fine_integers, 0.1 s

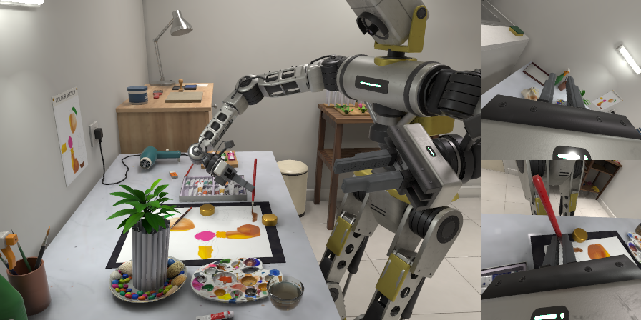R 327 -256 75, -62 64 -44, 45 76 48, 8. L 497 396 386, 96 -28 -10, -20 -86 47, 22. Base. Camera 812 762 572, -38 -86 -34, -91 40 0
32692,-25598,7500,-2581,-21232,-8370,810,49683,39571,38626,19990,2138,16901,2188,0,0,0

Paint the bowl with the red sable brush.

32472,-26423,7498,-2583,-21222,-8356,22,49695,39599,38622,19989,2137,16902,2188,-1,1,3
